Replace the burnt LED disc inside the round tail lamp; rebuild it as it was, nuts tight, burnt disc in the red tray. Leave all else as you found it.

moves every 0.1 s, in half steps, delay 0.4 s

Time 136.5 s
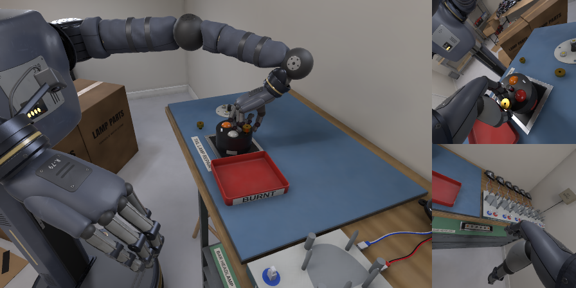C536 R465571304500600500598500482096t515488623i521606624m504606625r487607622l472604602e395553249 L522597411500600500599500489025t516473624i524434626m507433625r490459566l478461559e480540443

L500500500500482500500t501487497i499507499m499503498r500500498l501500498
L500500500500464500500t502485496i499508498m499505497r500500497
L500500500500434500500r500500497l501500497e497496546
L499500502500408500500r500500497
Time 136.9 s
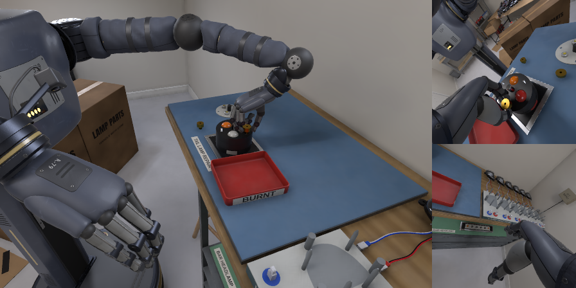C536 R465571304500600500598500482096t515488623i521606624m504606625r487607622l472604602e395553249 L522597411500600500600500490020t515472625i524437626m507438626r490459566l478461559e480540443

L499500502500394500500t502485496i498508497m500506498r500500497l500500498
L499500502498390499500t503483495i498509497m500507497r500500497l500500498e471494616
L499500502498390499500t503482494r500500497l500499498e461484615
L499500502498390499500i498510497l500499498
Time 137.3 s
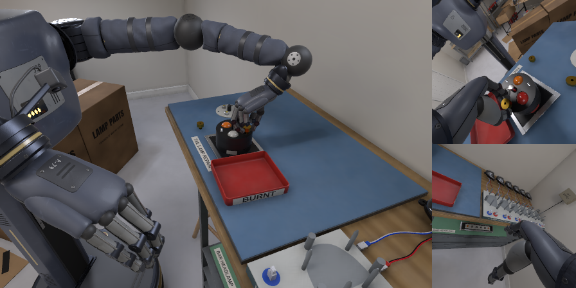C536 R465571304500600500598500482096t515488623i521606624m504606625r487607622l472604602e395553249 L522597411500600500598500518017t514470624i525438626m506438625r490459563l479461557e480540449

L497498501498390499500r500499497l500499498e447472597
L497498501498392499500t504482495l500499498
L497500501498402499500
L498500499498414499500m499508497r499499499l500499499e469452529
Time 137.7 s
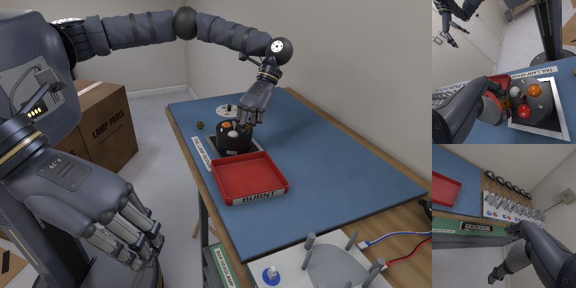C536 R465571304500600500598500482096t515488623i521606624m504606625r487607622l472604602e395553249 L522597411500600501556499583017t514470624i524439626m506438625r490460560l479460554e474538471

L496500498500424500500
L496500498500434500500
L498500499501442498500r500499499
L498500499501446498500e494444477
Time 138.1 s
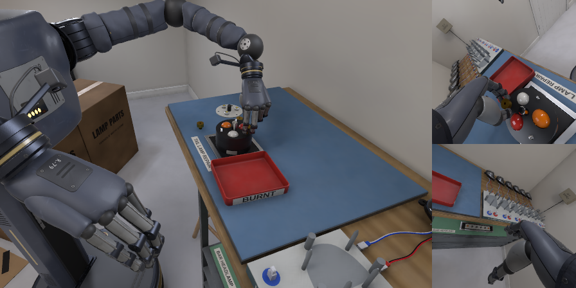C536 R465571304500600500598500482096t515488623i521606624m504606625r487607622l472604602e395553249 L522597411500600501481499598017t514470624i524439626m506438625r490459557l478459552e464532488

L496500498502446501500e500470482
L496500498502442501500e506500492
L498502499503438499500e512518495
L498500499503434499500e519534494
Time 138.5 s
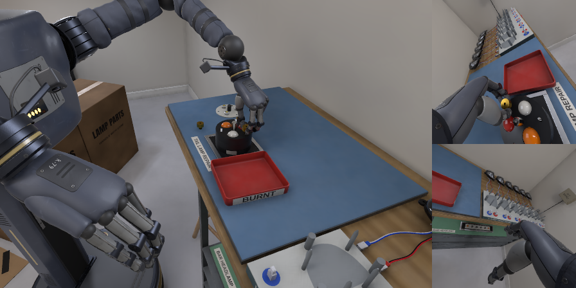C536 R465571304500600500598500482096t515488623i521606624m504606625r487607622l472604602e395553249 L522597411500600500436500576017t514470624i524439626m506438625r490458556l478458551e460519487

L498500499503420499500e528532476
L499500497503404499500
L499500497503394499500
L501500498503390499500e545492406
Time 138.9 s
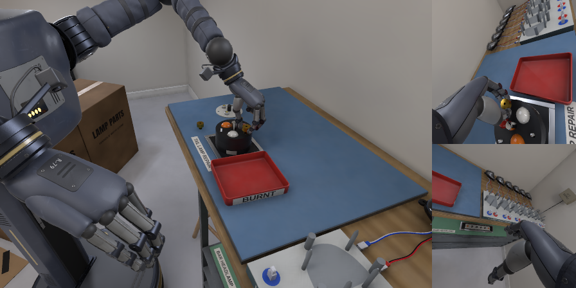C536 R465571304500600500598500482096t515488623i521606624m504606625r487607622l472604602e395553249 L521597411499600499410499543016t514470624i524439626m506438625r490457556l478458551e461517486

L501500498503390499500
L501500498504390502500e536504401
L501500498504390502500
L501500498502390501500e523514413
